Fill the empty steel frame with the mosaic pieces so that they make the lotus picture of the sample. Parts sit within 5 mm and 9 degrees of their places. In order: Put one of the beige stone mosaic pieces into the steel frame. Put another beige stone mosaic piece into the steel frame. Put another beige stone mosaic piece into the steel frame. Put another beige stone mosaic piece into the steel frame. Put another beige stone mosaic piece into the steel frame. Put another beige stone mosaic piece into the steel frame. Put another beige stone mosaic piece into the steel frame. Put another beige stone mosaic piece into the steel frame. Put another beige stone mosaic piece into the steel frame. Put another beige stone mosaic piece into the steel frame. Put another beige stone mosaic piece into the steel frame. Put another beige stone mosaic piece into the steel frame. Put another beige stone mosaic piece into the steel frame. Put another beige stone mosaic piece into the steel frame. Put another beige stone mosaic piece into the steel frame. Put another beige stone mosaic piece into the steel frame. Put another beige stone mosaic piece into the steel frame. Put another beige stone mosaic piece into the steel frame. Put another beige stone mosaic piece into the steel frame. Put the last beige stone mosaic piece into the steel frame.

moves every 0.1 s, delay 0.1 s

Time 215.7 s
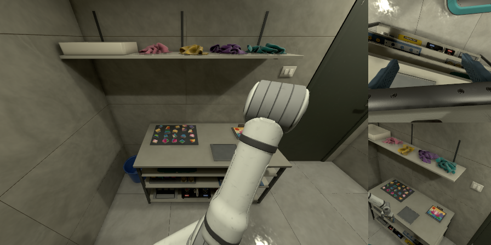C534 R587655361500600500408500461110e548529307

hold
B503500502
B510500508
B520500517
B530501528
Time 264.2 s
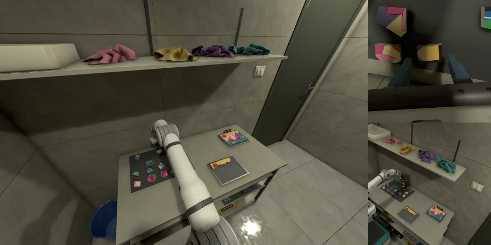C534 R447696435500600500424500435061e481593360

R499516501
R500514500
R500511500
R500506500
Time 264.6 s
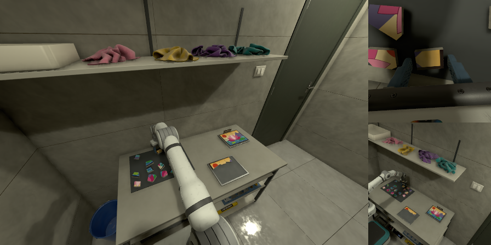C534 R447702435501600500424500435061e481598361

hold
hold
R500500500500499501484
hold
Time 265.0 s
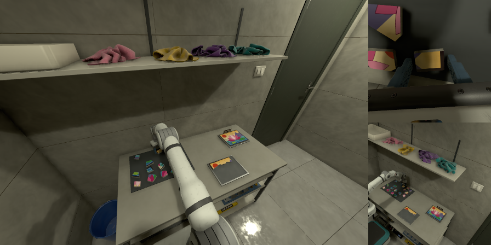C534 R447704436500600500424500435061e481599361

R500500500500500500500
hold
hold
R500499500500500500493
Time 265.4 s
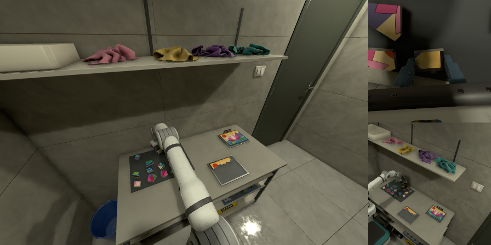C534 R447704436500600500424500435049e481599361

hold
hold
R501496500
R502492500
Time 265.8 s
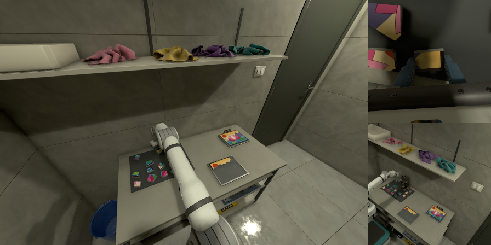C534 R447704436500600500424500435049e481599361

R507484499500502500500
R514478497500505500500
R532481495500512500500
R548488494500517500500
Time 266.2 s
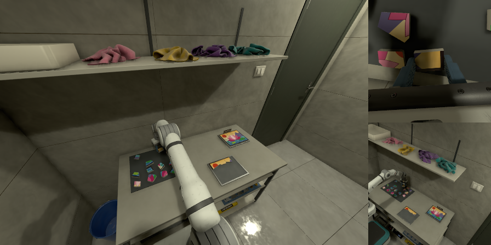C534 R451697435500600500421500439049e483593361

R559495493500521500500
R563498491500522500500
R565499491499523500500
R565499492499523500500
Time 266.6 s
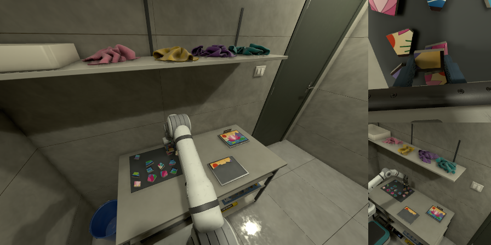C534 R477695431499600500406500466049e495580360

R564500491500523499500
R564500491500523499500
R564499491500523500500
R565500492500523500500
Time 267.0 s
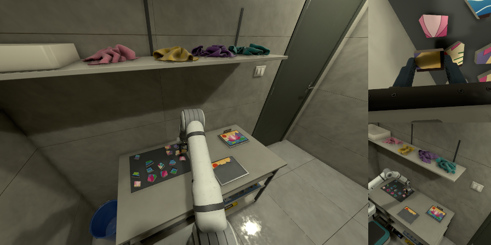C534 R504695428500600500400500501049e510572360

R564500492500522499500
R564499492500522499500
R564499491500523500500
R565499491500523500500
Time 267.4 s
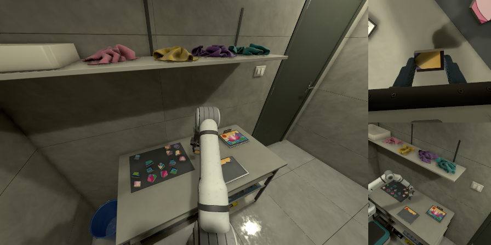C534 R531695424500600500406500534049e525569359

R564500491500523500500
R564500492500523500500
R564500492500523499500
R564500491499523499500
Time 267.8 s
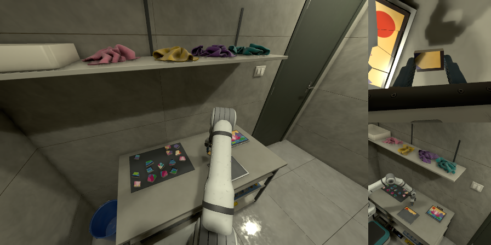C534 R559695420499600500423499564049e541569357

R564501491500523500500
R564502491500522500500
R560505492500521499500
R552508493500518499500
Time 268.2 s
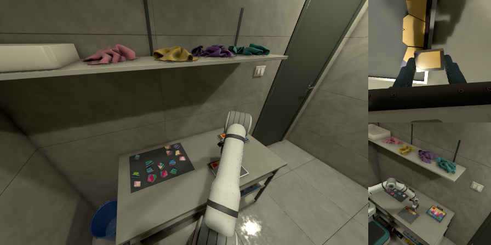C534 R586695417499600500448500586049e556573354

R535507495500512500500
R519504498500507500500
R507501500
hold
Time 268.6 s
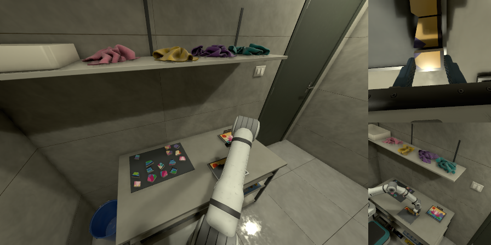C534 R599698415500600500463500593049e565578353

hold
hold
hold
R499501500
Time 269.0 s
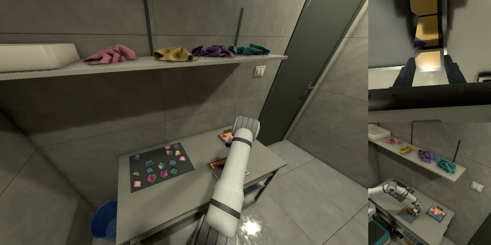C534 R599698415500600500463500593049e565579353

R499502500
R500504500500499500500
R500505500
R500505500
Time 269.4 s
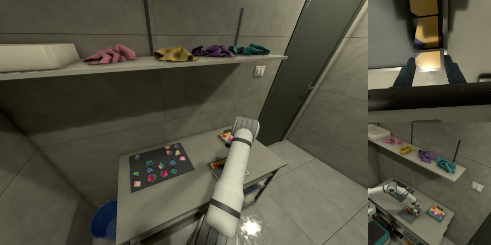C534 R599700415500600500462500593049e566579353

R499504500
R499504500
R499505500
R500505500
